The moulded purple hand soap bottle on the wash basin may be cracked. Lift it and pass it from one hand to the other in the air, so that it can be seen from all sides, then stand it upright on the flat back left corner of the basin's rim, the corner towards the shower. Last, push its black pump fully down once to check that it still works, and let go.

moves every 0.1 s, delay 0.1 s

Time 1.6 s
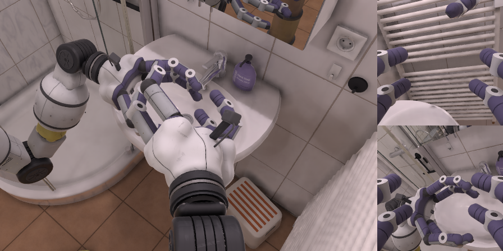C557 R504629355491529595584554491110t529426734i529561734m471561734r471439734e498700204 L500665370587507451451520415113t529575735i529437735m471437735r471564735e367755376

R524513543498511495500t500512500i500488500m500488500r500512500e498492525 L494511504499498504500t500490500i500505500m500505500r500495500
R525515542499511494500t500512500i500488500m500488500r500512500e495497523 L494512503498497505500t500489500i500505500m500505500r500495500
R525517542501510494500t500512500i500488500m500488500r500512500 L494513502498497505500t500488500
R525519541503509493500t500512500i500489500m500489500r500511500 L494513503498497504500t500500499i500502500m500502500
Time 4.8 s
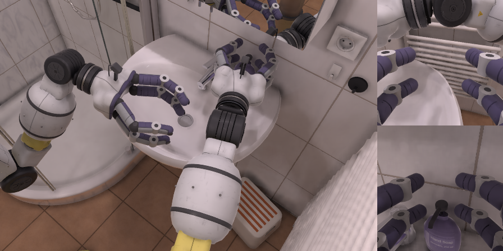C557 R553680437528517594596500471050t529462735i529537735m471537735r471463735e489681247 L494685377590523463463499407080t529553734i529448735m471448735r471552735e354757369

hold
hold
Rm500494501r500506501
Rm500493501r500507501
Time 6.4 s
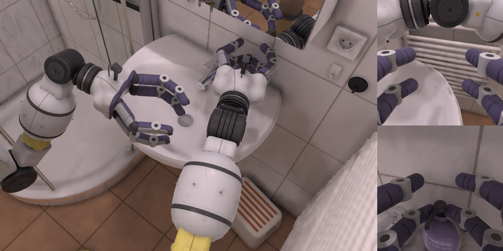C557 R553681438529517594596500471050t529462735i529537735m471519735r471481735e489680249 L494685377590522463463499407080t529553734i529448735m471448735r471552735e354757369

R500490500
R500485500
R499485500
R500491500
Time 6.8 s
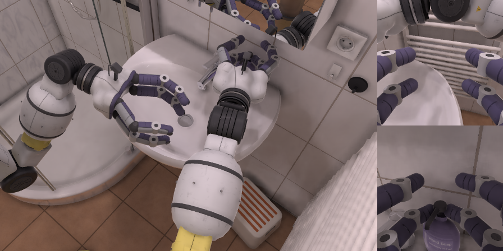C557 R554677438529517594596500471050t529462735i529537735m471519735r471481735e489679249 L494685377590522463463499407080t529553734i529448735m471448735r471552735e354757369

hold
R500499500
hold
hold
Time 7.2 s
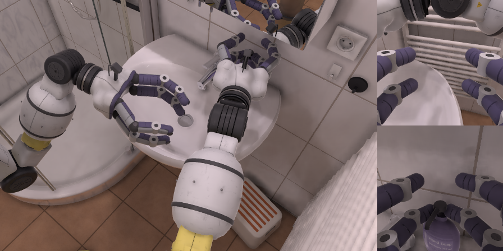C557 R554676438529517594596500471050t529462735i529537735m471519735r471481735e490678249 L494685377590522463463499407080t529553734i529448735m471448735r471552735e354757369

R498501498502500499500 L500501499499499500500
R494501496505500498500 L501503499498499500500
R485500491506501498500 L502506499498498501500
R476497487504502499500 L503508501497497502500
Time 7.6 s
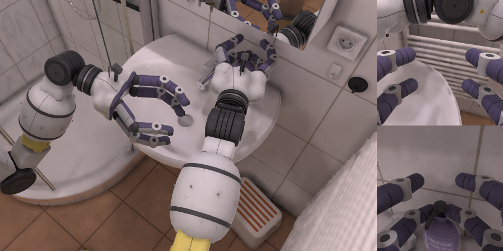C557 R552676437529513595596500471050t529462735i529537735m471519735r471481735e489681248 L494686377591522464464497407080t529553734i529448735m471448735r471552735e354757367

R476490477500503501500 L501508501497497502500
R481482468497503503500 L499507503499498503500
R483480462497501503500e500521477 L498507503499498503500
R482481463498499501500 L498506503
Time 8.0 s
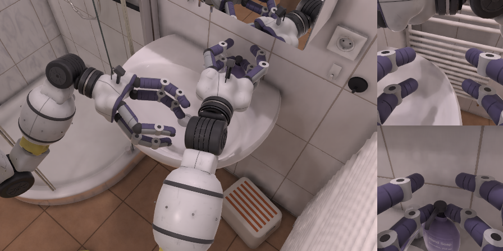C557 R543671425533515593594501467050t529462735i529537735m471519735r471481735e483697242 L495690378591524466467493406080t529553734i529448735m471448735r471552735e353758364

R483484463499498500500 L499505502500499501500
R484484462 L500505503500499501500
R484487460499498500500 L502503502501499501500
R483489459 L503502502
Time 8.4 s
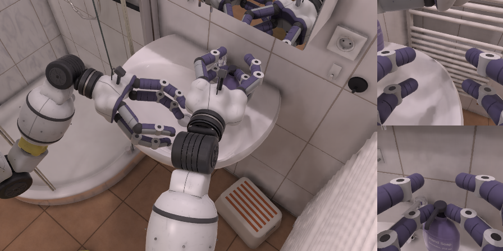C557 R536665411532517593595501467050t529462735i529537735m471519735r471481735e485704230 L494692379591525467468492406080t529553734i529448735m471448735r471552735e351758363

R483492459498497501500 L504502503502499500500
R484495459498495502500e511505464 L505502504502499499500
R484498459498493502500 L506501504502500499500
R484503459498492501500 L506501503502500498500
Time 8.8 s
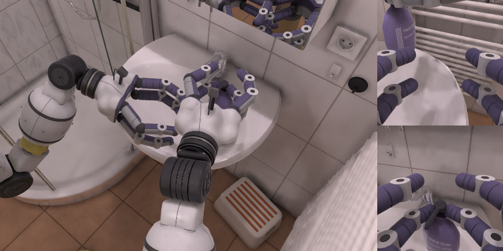C557 R529662391528519594596502471050t529462735i529537735m471519735r471481735e488709216 L496693381591525468469494405080t529553734i529448735m471448735r471552735e352758364

R486506464499491500500 L505501503503500497500
R488508469500492499500 L504501503503500497500
R491508477500494499500 L504502503
R493505485500495500500 L502501502501499499500
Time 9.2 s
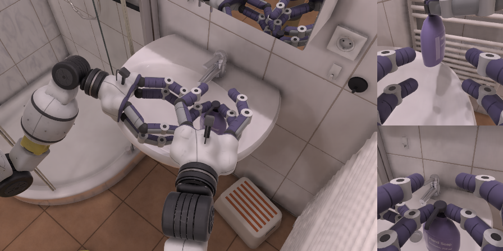C557 R523664377520520596598501479050t529462735i529537735m471519735r471481735e492711198 L498693382592523468468499405080t529553734i529448735m471448735r471552735e351758365

R496502492 L501500501
hold
L500501500500500500500
hold
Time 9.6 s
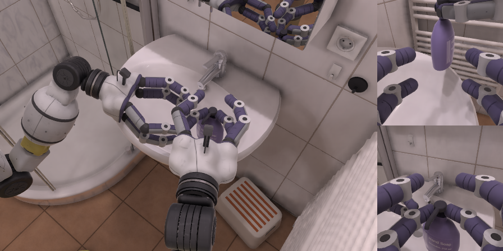C557 R521665373517520597599501483050t529462735i529537735m471519735r471481735e493711192 L499693382592523469469500405080t529553734i529448735m471448735r471552735e351758364

hold
L505499498500502500500
L512499495500503500500e515499506
L521499492500504501500e522498506
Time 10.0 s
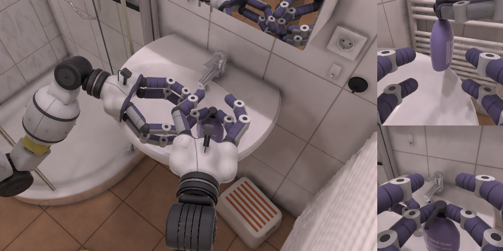C557 R521665373516520597599501483050t529462735i529537735m471519735r471481735e493710192 L500693382592523468467500406080t529553734i529448735m471448735r471552735e352758365

L526499489500504501500e526497505
L528499488e525498502
L528499488e523499497
L523498491e518499495
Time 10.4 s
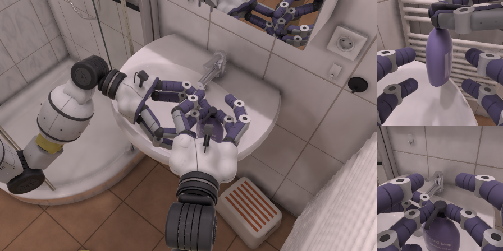C557 R521666373516520597599501483050t529462735i529537735m471519735r471481735e493710192 L510693378590524463462499407080t529553734i529448735m471448735r471552735e362757367

L517499493
L513499494
L511499495
L506499497
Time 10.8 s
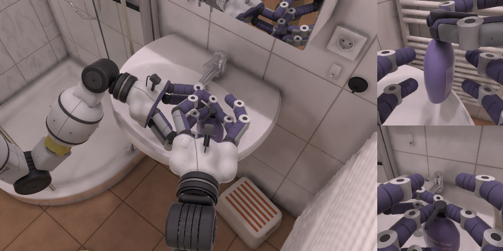C557 R521665373516520597599501483050t529462735i529537735m471519735r471481735e493710192 L519692374590524464463499407080t529553734i529448735m471448735r471552735e369756366

hold
hold
Lt500495501i500506500m500506500r500494500
Lt500489501i500512500m500512500r500488500
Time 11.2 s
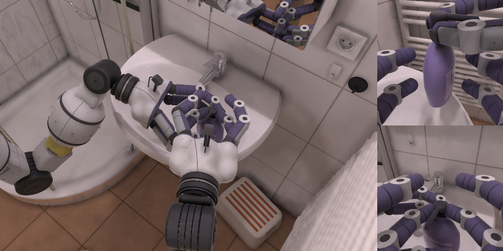C557 R521665373516520597599501483050t529462735i529537735m471519735r471481735e493710192 L520692374590524464463500407080t529553734i529448735m471448735r471552735e370756366

L500500500t500488500i500512500m500512500r500488500
Lt500487500i500513500m500513500r500487500
Lt500487500i500512500m500512500r500488500
Lt500488500i500512500m500512500r500488500
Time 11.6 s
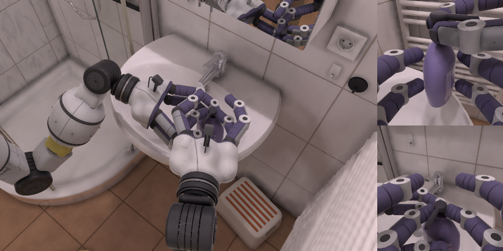C557 R521665373516520597599501483050t529462735i529537735m471519735r471481735e493710192 L520692374590524464463500407054t529539735i529461735m471461735r471540735e370756366

Lt500495498i500508497m500509497r500491497
Lt500487494i500520492m500522492r500479492
Lt500479491i500531487m500533486r500468486
Li500531488m500533487r500467487
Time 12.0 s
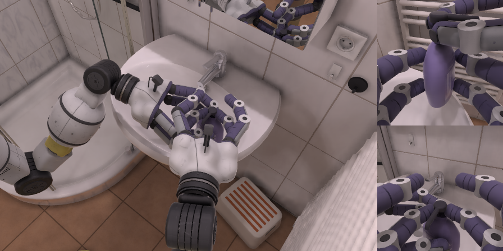C557 R521665373516520597599501483050t529462735i529537735m471519735r471481735e493710192 L520692374590524464463500407041t529534734i529467734m471466734r471535735e370756366

Lt500479492
hold
hold
Rm500506499r500494499
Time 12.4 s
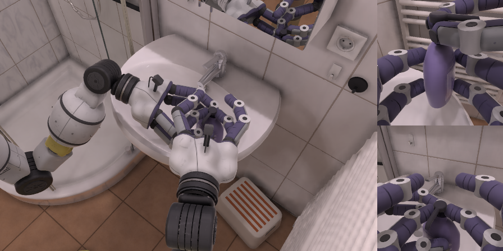C557 R521665373516520597599501483050t529462735i529537735m471519735r471481735e493710192 L520692374590524464463500407041t530533734i529467734m471466734r471534734e370756366

hold
Rr500494499
Rm500507500r500494499 L500500500500500499500
Rm500508501r500493500
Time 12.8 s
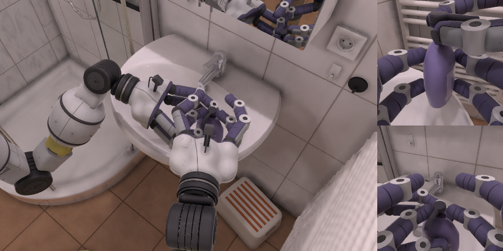C557 R521665373516520597599501483050t529462735i529537735m471524734r471476734e493710192 L520693374590524464463500407040t530533734i529468734m471466734r471534734e370756366

Rm500509501r500491501 L500499500
Rm500509500r500490501
Rm500508500r500492501
hold
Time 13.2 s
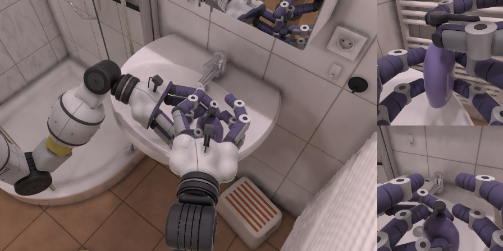C557 R521665373516520597599501483050t529462735i529537735m471535734r471465734e493710192 L520693374590523464463500407040t530533734i529468734m471466734r471534734e370756366

hold
hold
R497501493500501500500r500499500
R493501485501502500500
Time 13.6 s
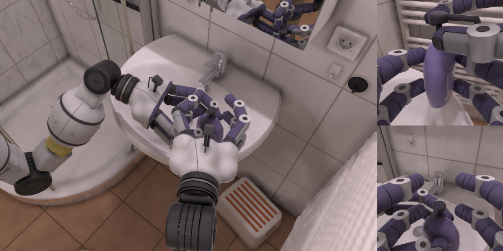C557 R521665373516520597599501483050t529462735i529537735m471538734r471462735e493710192 L520693374590523464463500407040t530533734i529468734m471466734r471534734e370756366

R487500473502504501500e483522484
R483499467503505501500e479526481 L499499502500499500500
R486499472502504501500e483520484 L495494514500497500500
R494497484501502502500 L491488528500495500500
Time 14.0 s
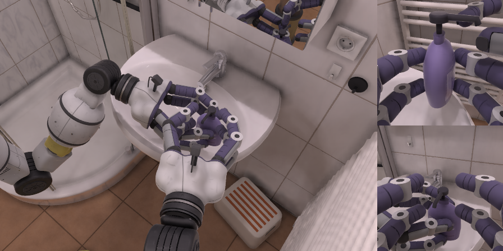C557 R516665361522517596597502477050t529462735i529537735m471538735r471461735e487718186 L519692375591523464463500407040t530533734i529468734m471466734r471534734e370756366

R500496497 L488483541500492501500
R503495503 L487479544500490501500e507497514
R505496504500499501500 L487474545500488500500
R506497505 L487473544500487500500
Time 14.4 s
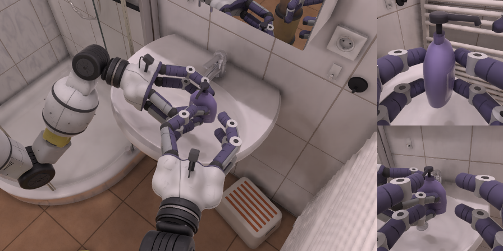C557 R516664359523517596597504476050t529462735i529537735m471538735r471461735e486720184 L515686390594524474473499404040t530533734i529468734m471466734r471534734e371755371

R507498505 L488472544500485501500
R506498504 L488473543500483501500
R506498503499500501500 L489476540501481501500
R505499502 L490481537501480501500e519497494
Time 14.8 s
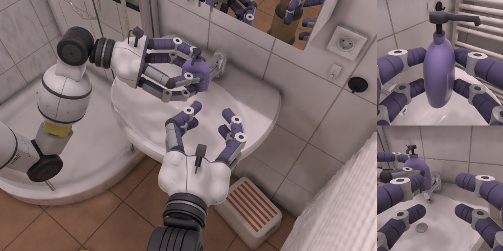C557 R519663361521518596597505477050t529462735i529537735m471538735r471461735e488717185 L508673411597525496497499400040t530533734i529468734m471466734r471534734e376753377

R505499502500499500500 L492486535500480500500
R503500502 L493493533500480500500
R502499502 L493499534501480500500
R501499502 L493504535501480500500
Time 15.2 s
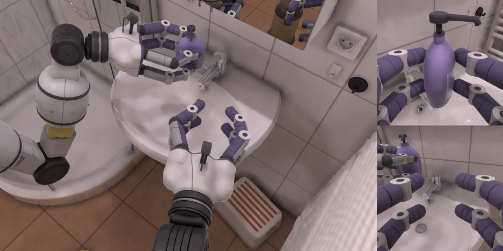C557 R520663362520518596597505478050t529462735i529537735m471538735r471461735e490715186 L505669427594526523524499403040t530533734i529468734m471466734r471534734e383752374

R501499501 L493511537501480499500
R501500501 L493517539501481499500
R501500502 L493523541502483499500e489506474
L492528543502485499500e485506478
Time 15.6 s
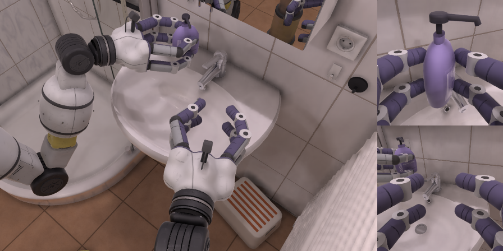C557 R521662363521518596597505478050t529462735i529537735m471538735r471461735e490715187 L501673443586526545547499412040t530533734i529468734m471466734r471534734e384753365

R501499501 L491532544502487499500e481507482
L491532542502490499500e480506489
L491533541501493500500e479505497
R500500501 L491534540501495500500e480504503
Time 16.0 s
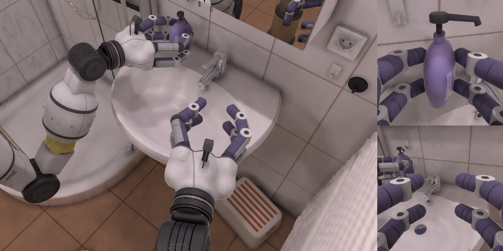C557 R521662363521518596597506478050t529462735i529537735m471538735r471461735e490715187 L497687464576524561562500422040t530533734i529468734m471466734r471534734e377755359

L492534536501496501500e480503504
L494534529e482503502
L497529517e485502497
L499524507e489502493
